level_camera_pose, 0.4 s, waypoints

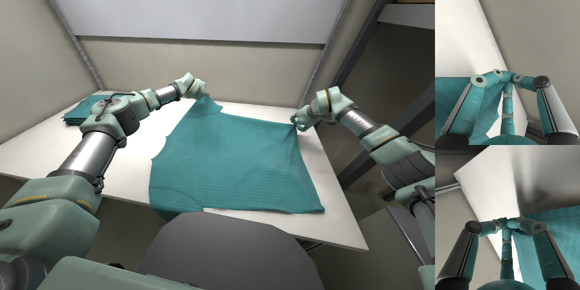R 392 422 580, 11 80 58, -80 42 -42, 1, tips 0 -9 144, 7 4 143, -8 3 143. L -81 345 771, 15 48 86, -7 -87 49, 0, tips 0 10 144, 8 4 141, -5 -2 142. Base. Camera 503, 0 70 71, 100 0 0
R598606395511580558420542458001t500500500i500500500m500500500 L480586443515548586493413549000t500500500i500500500m500500500 B500500500

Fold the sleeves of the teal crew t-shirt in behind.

R599599405514570570422551465026t500523484i472484474m528485475 L481575449517532593490407534027t500477484i470509476m527515474
